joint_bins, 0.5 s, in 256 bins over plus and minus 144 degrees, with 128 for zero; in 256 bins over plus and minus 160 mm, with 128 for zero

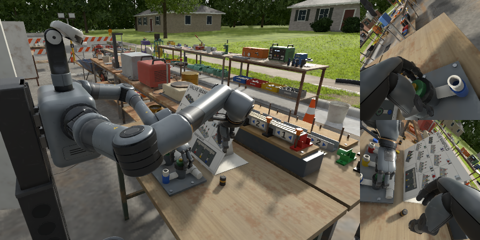R joints 27 98 -16 106 124 -67 -39, 520 -361 249, -1 0 -100, 54 84 0, 46, tips 17 16 124, 26 78 125, 6 78 125, -13 40 67. L joints 74 30 -83 110 58 -48 29, 443 -170 84, 0 1 -100, -29 96 1, 69, tips 17 -4 124, 27 -89 124, 6 -90 125, -13 -40 66. Torso joints 648. Base. Camera -14 -903 665, 49 78 -39, 85 -53 0

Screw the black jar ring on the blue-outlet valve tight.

128 128 128 128 128 128 128 121 128 128 128 128 128 128 128 128 128 128 128 128 121 114 130 125 104 91 180 183 128 128 128 128 128 128 128 128 128 128 128 128 128 128 128 128
